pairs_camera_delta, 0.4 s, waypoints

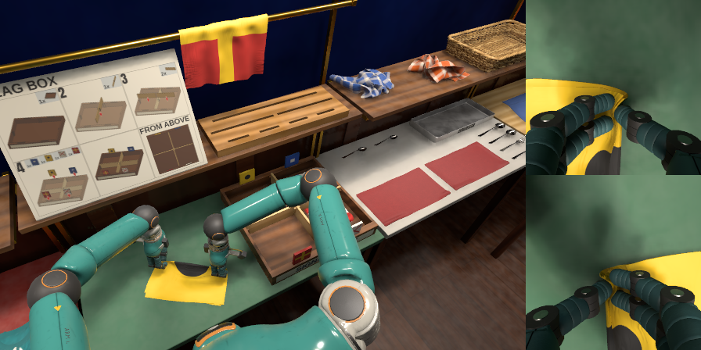R -132 307 1084, -2 70 71, -16 70 -70, 0, tips 0 -10 145, 12 5 146, -12 5 147. L -332 283 1103, -2 69 72, 16 -71 69, 0, tips 0 9 145, 12 -7 147, -12 -7 146. Base. Camera 1795, 2 -70 -71

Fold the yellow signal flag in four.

R: position x=+0 y=-1 z=-1 rotation rx=+0.1 ry=+0.0 rz=+0.0 grip=+30 thumb thumb_x=+0 thumb_y=-15 thumb_z=+0 index index_x=+0 index_y=+18 index_z=+1 middle middle_x=+0 middle_y=+19 middle_z=-1 | L: position x=+0 y=-1 z=-1 grip=+30 thumb thumb_x=+0 thumb_y=+14 thumb_z=+0 index index_x=+0 index_y=-16 index_z=+0 middle middle_x=+0 middle_y=-16 middle_z=+1 | base forward=+0 left=+0 turn_left=+0.0
